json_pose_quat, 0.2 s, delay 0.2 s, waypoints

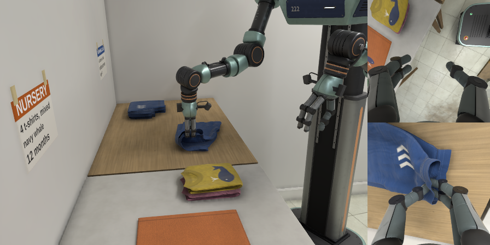R 520 -229 64, -9 -15 -98, 49 85 -18, 0, tips 0 -7 142, 12 7 144, -12 7 145. L 397 220 194, 26 -14 -96, -97 1 -26, 71, tips 0 45 146, 12 -43 146, -12 -44 147. Base. Camera 1173 711 518, -52 -78 -33, -82 57 -4
{"right": {"position": [0.520, -0.229, 0.064], "rotation": [0.023, -0.256, -0.963, 0.086], "gripper": 0.000, "thumb": [0.000, -0.007, 0.142], "index": [0.012, 0.007, 0.144], "middle": [-0.012, 0.007, 0.145]}, "left": {"position": [0.397, 0.220, 0.194], "rotation": [0.044, -0.690, 0.708, -0.141], "gripper": 0.071, "thumb": [0.000, 0.045, 0.146], "index": [0.012, -0.043, 0.146], "middle": [-0.012, -0.044, 0.147]}, "base": [0.000, 0.000, 0.000]}

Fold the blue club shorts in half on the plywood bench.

{"right": {"position": [0.522, -0.225, 0.044], "thumb": [0.000, 0.014, 0.130], "index": [0.012, -0.010, 0.136], "middle": [-0.012, -0.009, 0.137]}, "left": {"index": [0.012, -0.044, 0.146]}}
